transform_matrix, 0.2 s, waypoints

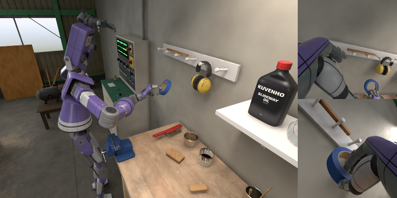R 509 -311 369, 92 -28 -28, 29 -2 96, 12, tips 16 32 124, 21 60 125, 5 58 125, -12 66 121. L 270 82 752, 16 -82 -55, -98 -9 -16, 96, tips 15 12 123, 21 -106 124, 4 -106 125, -13 -107 122. Camera -7 -1221 861, 38 80 -47, 90 -43 0
right matrix: 0.277 0.286 0.917 0.509 0.959 -0.018 -0.284 -0.311 -0.065 0.958 -0.279 0.369; gripper: 0.012; thumb: 0.016 0.032 0.124; index: 0.021 0.060 0.125; middle: 0.005 0.058 0.125; ring: -0.012 0.066 0.121
left matrix: -0.075 -0.983 0.165 0.270 -0.567 -0.094 -0.818 0.082 0.820 -0.155 -0.551 0.752; gripper: 0.096; thumb: 0.015 0.012 0.123; index: 0.021 -0.106 0.124; middle: 0.004 -0.106 0.125; ring: -0.013 -0.107 0.122

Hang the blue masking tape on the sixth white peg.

right matrix: 0.173 0.112 0.978 0.517 0.976 0.112 -0.186 -0.219 -0.130 0.987 -0.090 0.418; gripper: 0.000; thumb: 0.016 0.050 0.118; index: 0.021 0.051 0.122; middle: 0.005 0.051 0.122; ring: -0.012 0.064 0.121
left matrix: -0.075 -0.984 0.164 0.270 -0.567 -0.093 -0.818 0.083 0.820 -0.154 -0.551 0.752
